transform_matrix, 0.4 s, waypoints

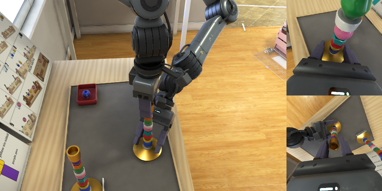R 537 -82 209, 0 0 -100, 73 -68 0, 38. L 540 -84 36, 51 -62 -60, -77 -64 0, 61. Base. Camera 973 -292 738, -64 29 -71, 41 91 0
right matrix: 0.678 0.735 0.002 0.537 0.735 -0.678 -0.001 -0.082 0.000 0.002 -1.000 0.209; gripper: 0.038
left matrix: 0.384 -0.767 0.513 0.540 -0.457 -0.641 -0.617 -0.084 0.802 0.002 -0.597 0.036; gripper: 0.061
base: 0.000 0.000 0.000

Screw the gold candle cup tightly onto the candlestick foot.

right matrix: -0.142 0.990 0.003 0.536 0.990 0.142 0.001 -0.082 0.000 0.003 -1.000 0.208
left matrix: 0.395 -0.767 0.506 0.536 -0.471 -0.641 -0.605 -0.081 0.789 0.001 -0.615 0.026; gripper: 0.060
